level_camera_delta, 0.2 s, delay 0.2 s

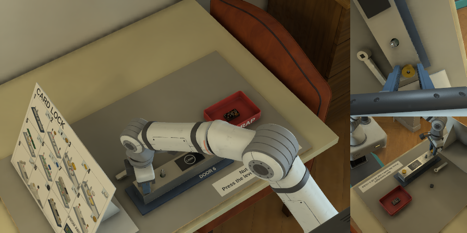R -129 1389 852, 1 100 -1, 24 -1 -97, 33. Camera 2261, -3 79 62, 100 3 0

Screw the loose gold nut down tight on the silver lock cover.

R499500500499388500500
